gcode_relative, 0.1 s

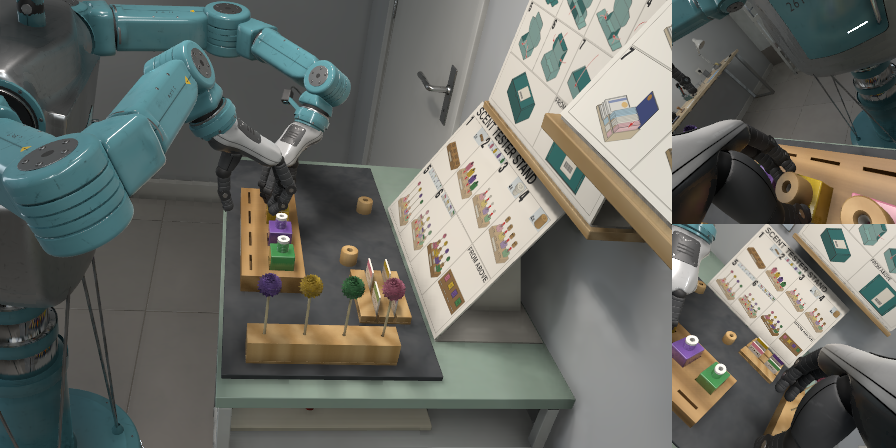R 420 -201 213, 0 0 -100, 100 6 0, 50, tips 15 14 124, 24 79 125, 7 79 125. L 483 36 98, 1 1 -100, 60 80 1, 34, tips 16 -21 124, 24 -71 125, 6 -70 125. Base. Camera 375 -1062 715, 17 84 -52, 98 -12 13

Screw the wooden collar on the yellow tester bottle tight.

T1 G91 G1 X0.0 Y0.0 Z0.0 A0.0 B0.0 C0.0 S50.4
T2 G91 G1 X0.3 Y-0.2 Z-0.1 A-0.1 B-0.1 C11.0 S34.3
T2 M100 (thumb) -0.2 -1.1 0.0
